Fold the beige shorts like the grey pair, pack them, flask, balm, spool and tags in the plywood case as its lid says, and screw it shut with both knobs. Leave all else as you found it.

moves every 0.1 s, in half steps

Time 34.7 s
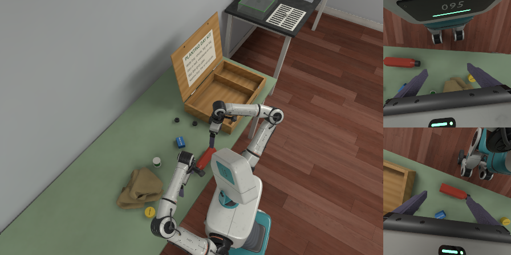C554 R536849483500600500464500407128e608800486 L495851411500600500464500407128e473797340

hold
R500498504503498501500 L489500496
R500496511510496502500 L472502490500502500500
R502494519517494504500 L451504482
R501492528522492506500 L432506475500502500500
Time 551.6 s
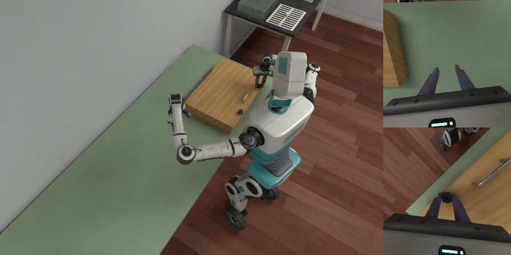C554 R621879612500600500400500498034e693826595 L481855501500600500456500410052e494804429

R501504497500574500500
R501504497500574500500
R501504497500574500500
R498504496498574501500
R498504496498574501500
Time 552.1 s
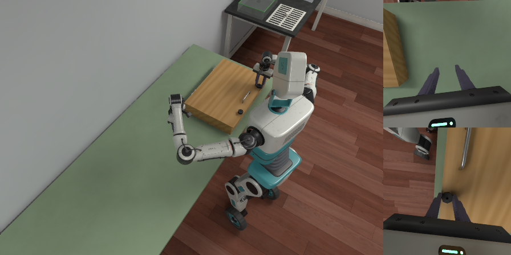C554 R621879612500600500423500563034e693827595 L481855501500600500456500410052e494804429

R498504496500574500500
R498504496500574500500
R498504496500574500500
R497504497500576500500
R497504497500576500500
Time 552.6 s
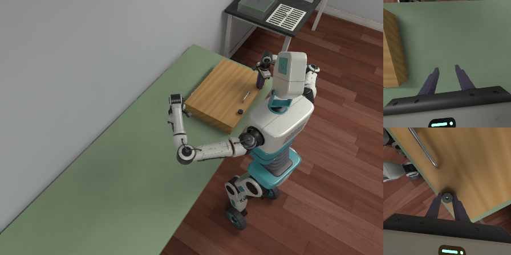C554 R621879611500600500483500598034e693827594 L481855501500600500456500410052e494804429

R497504497500574500500
R497504497500574500500
R497504497500574500500
R496504500500574500500
R496504500500574500500
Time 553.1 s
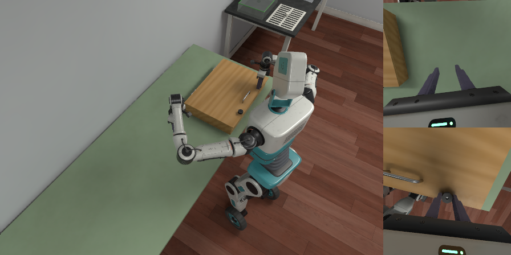C554 R621879611500600500545500590034e692829594 L481855501500600500456500410052e494804429

R496502500501574502500
R496504500501568502500
R496504500500550500500
R496504500500534500500
R496504502500526500500
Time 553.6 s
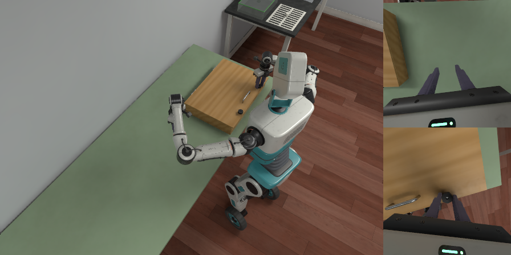C554 R621879611500600500586500550034e692829594 L481855501500600500456500410052e494804429

R496504502500524500500
R496504502500526500500
R496504502500532500500
R496504502500550500500
R496504502500562500500
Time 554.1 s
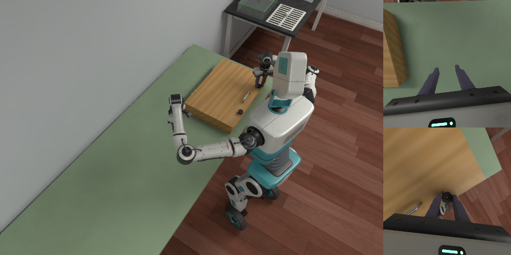C554 R621879611500600500598500519034e692830594 L481855501500600500456501410052e494804429

R496502502500550500500
R496502502500534500500
R496504502500528500500
R496504502500526500500
R497502503500526500500
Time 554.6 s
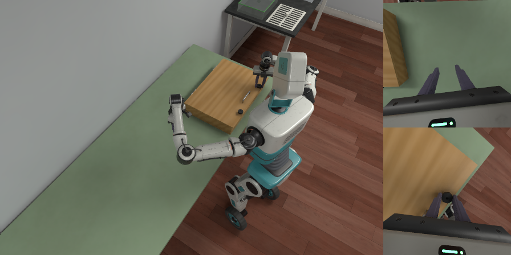C554 R621879611500600500599500485034e692831594 L481855501500600500456501410052e494804429

R497502503500526500500
R497504503501528502500
R497502503501528502500
R500500500500498500500
hold
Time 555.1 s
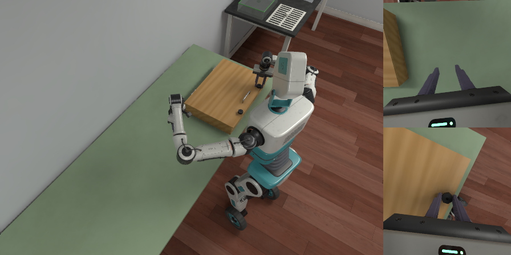C554 R621879612500600500595500470034e692831594 L481855501500600500456500410052e494804429

hold
hold
hold
R499500498500508500500
R499500498500516500500
R499500498500520500500
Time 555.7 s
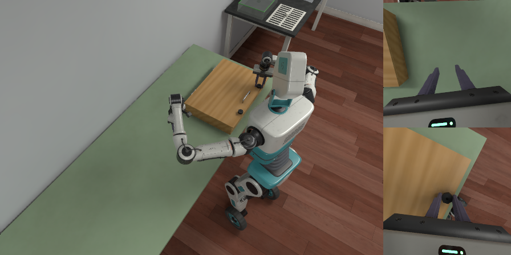C554 R621879612500600500594500467034e692831594 L481855501500600500456500410052e494804429

R499500498500520500500
R500500500500520500500
R500500500498520501500
R501500502500520500500
R501500502500520500500e503492501
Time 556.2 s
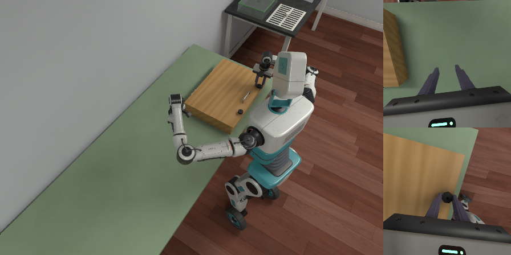C554 R621879611500600500587500451034e691831594 L481855501500600500456500410052e494804429

R501500502500520500500
R501500502500520500500e501492502
R503500501500520500500
R503500501500520500500
R503500501500520500500
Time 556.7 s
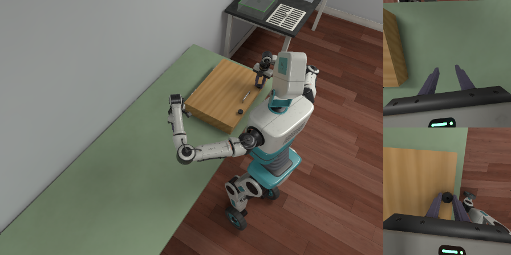C554 R621879611500600500578500437034e692830594 L481855501500600500456500410052e494804429

R503500501500520500500
R503500501500522500500
R503500501500520500500
R502500499500516500500
R502500499500512500500
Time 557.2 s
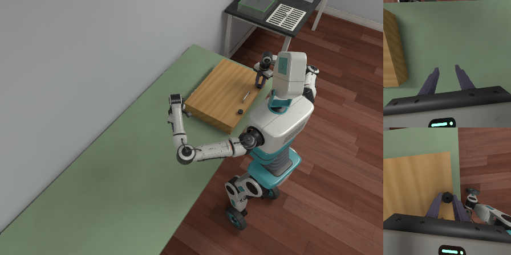C554 R621879611499600500568500426034e692830594 L481855501500600500456500410052e494804429

R502500499500508500500
R502500499499508498500
R502500499499508498500
R502500499500508500500
hold
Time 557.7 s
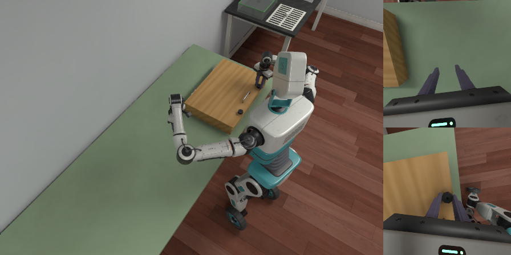C554 R621879611500600500563500422034e692830594 L481855501500600500456500410052e494804429

hold
R502500499500512500500
R502500499500518500500
R502500499500520500500
R502500499500522500500
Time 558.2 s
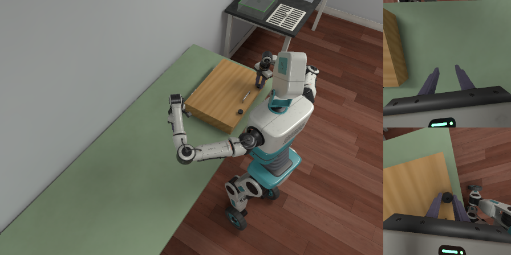C554 R621879611499600500555500416034e692830594 L481855501500600500456500410052e494804429

R502500499500522500500
R502500499499520498500
R500500500499520498500
R500500500500522500500
R500500500500522500500
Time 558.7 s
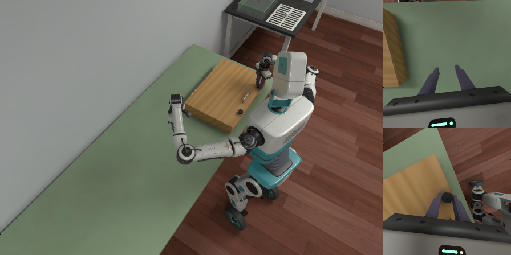C554 R621879611500600500539500408035e692830594 L481855501500600500456500410052e494804429

R500500500500522500500
R500500500500520500500
R500500500500520500500
R498500501500520500500
R498500501500520500500
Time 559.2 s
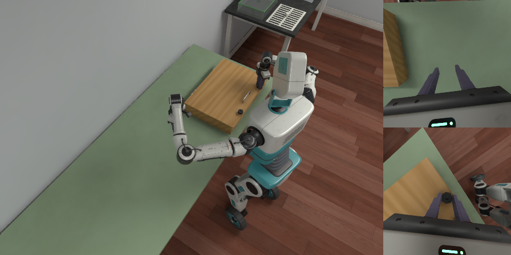C554 R621879611500600500524500403035e691831594 L481855501500600500456500410052e494804429

R498500501500520500500
R499500503501518502500
R499500503501512502500
hold
hold
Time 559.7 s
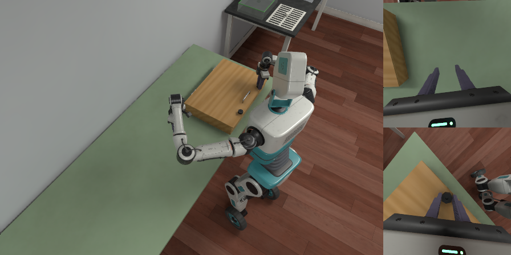C554 R621879611500600500510500401034e692831594 L481855501500600500456500410052e494804429

R499500503500502500512
hold
hold
hold
hold
hold
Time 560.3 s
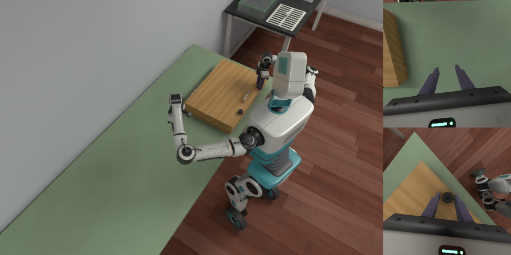C554 R621879612500600500509500400046e691831594 L481855501500600500456500410052e494804429

R500500500500496500500
R500502500500478500500
R500502500500458500500
R500500500500440500500
R500500500500430500500
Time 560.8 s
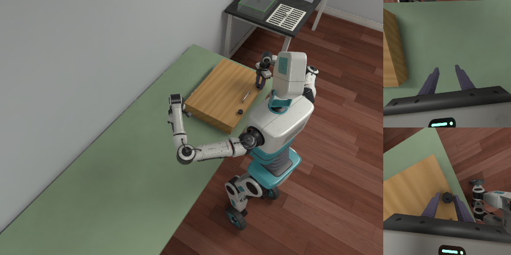C554 R621879612500600500545500411046e691831594 L481855501500600500456500410052e494804429

R500500500500426500500
R500498500500426500500
R500498500501436502500
R500500500501448502500
R500502500500470500500
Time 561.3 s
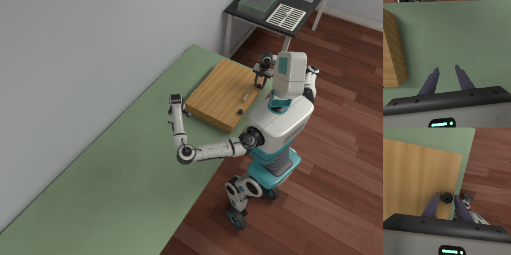C554 R621879612499600500587500451046e692830594 L481855501500600500456500410052e494804429

hold
hold
R500500500500500500460
R500500500500500500460
R500500500500500500460
R500500500500500500462
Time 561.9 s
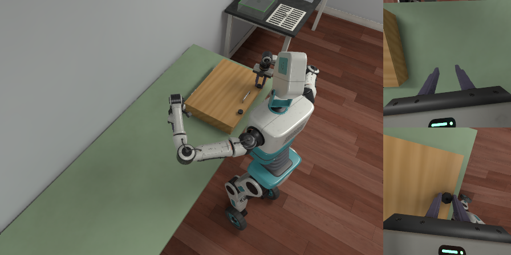C554 R621879612500600500588500452034e692830594 L481855501500600500456500410052e494804429

hold
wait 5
R498500501501508502500
R498500501501516502500
R496500502500520500500
R496500500500520500500
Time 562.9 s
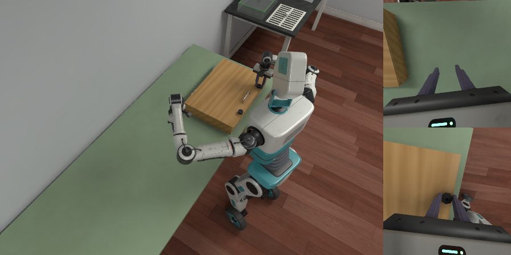C554 R621879612500600500583500445034e692830594 L481855501500600500456500410052e494804429

R496500500501522502500
R496500502501522502500
R496500502500518500500
R496500502500512500500
R496500502501510502500
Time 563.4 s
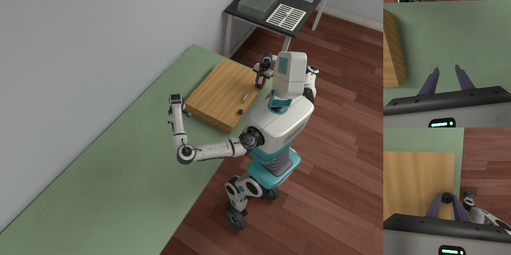C554 R621879611501600500575499434034e692830594 L481855501500600500456500410052e494804429

R496500502501510502500
R498500501501510502500
R498500501501512502500
R498500501500516500500
R498500501500518500500
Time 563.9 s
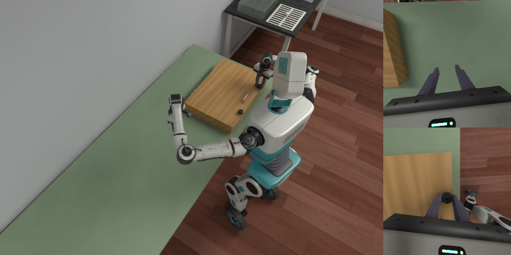C554 R621879611500600500570500428034e692830594 L481855501500600500456500410052e494804429

R499500503500520500500
R499500503500522500500
R498500501500522500500
R498500501501520502500e504492500
R498500501501520502500
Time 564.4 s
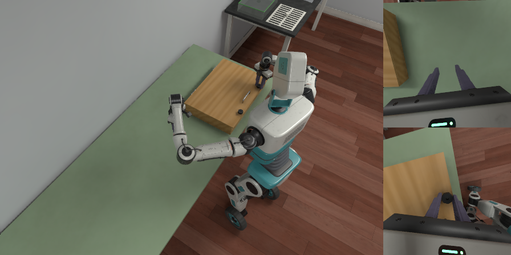C554 R621879612500600500556500417034e692830594 L481855501500600500456500410052e494804429

R498500501500520500500
R498500501500520500500
R500500500500518500500
R500500500500512500500
hold
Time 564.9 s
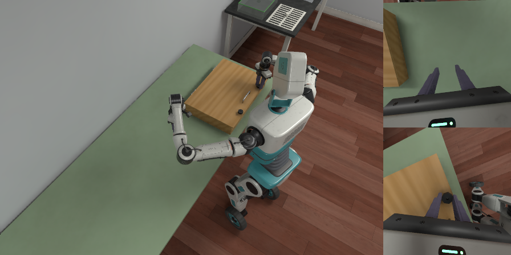C554 R621879612500600500544500410034e692830594 L481855501500600500456500410052e494804429

hold
R500500500500502500522
hold
hold
hold
hold
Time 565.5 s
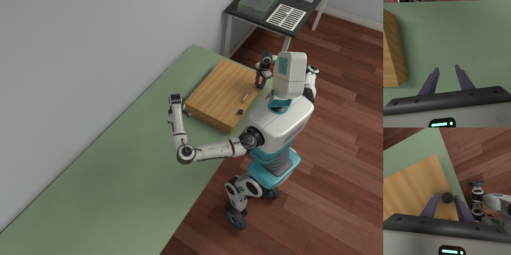C554 R621879612500600500543500410050e692830594 L481855501500600500456500410052e494804429

hold
R500500500
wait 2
R500492500 L500500500500500500504
R500484500500500500506 L500500500500500500511
R500476500
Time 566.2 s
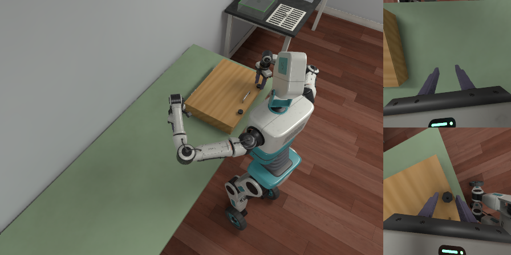C554 R621877612500600500542500409056e692829594 L481855501500600500456500410052e494804429

R500470500500500500511e498484505 L500500500500500500520
R500468500e501474506
R500466500500500500517e501470506 L500500500500500500509
R500464500500496500500e496474506
R500466500500490500511e498474505 L500500500500500500509
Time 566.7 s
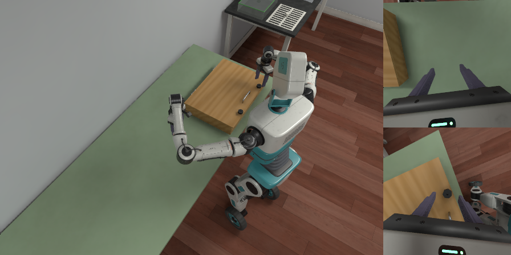C554 R621868612500600500544500410073e691823596 L481855501500600500456500410081e494804429

R498468501500482500500e496472506
R499466503500472500510e498472505 L500500500500500500509
R499466503500468500500e495476504
R500468504500468500511e497474503 L500500500500500500509
R500468504500468500500e497472503
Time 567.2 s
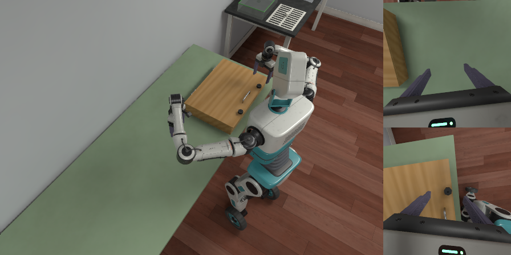C554 R621858612500600500567500426105e690815597 L481855501500600500456500410108e494804429

R500468504500468500510e499474503 L500500500500500500509
R498468505500468500500 L500498500
R499470507500470500509 L500500500500500500507
R499472507500470500500e494478502 L500500500e500502500
R499474507500472500504e498472501 L500500500500500500504e500502500
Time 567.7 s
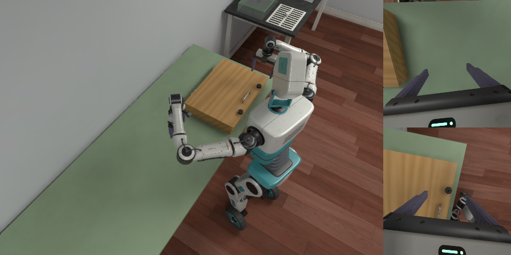C554 R620850614500600500586500449128e689810598 L481855501500600500456500410128e494805429

R498478505500478500500e498478501 Le501498497
R497486503500486500500e500488500
R499494503500494500500
R501498502500498500500
hold
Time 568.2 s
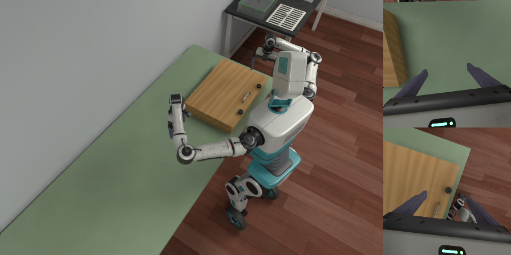C554 R620847615500600500591500458128e688806598 L481855501500600500456500410128e494804429

R500500500
hold
hold
hold
hold
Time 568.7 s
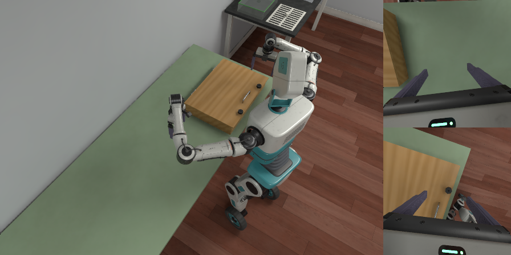C554 R620847615500600500591500458128e688806598 L481855501500600500456500410128e494804429

hold
hold
hold
hold
hold
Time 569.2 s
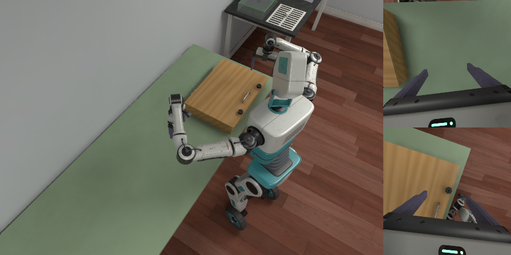C554 R620847615500600500591500458128e688806598 L481855501500600500456500410128e494804429

done
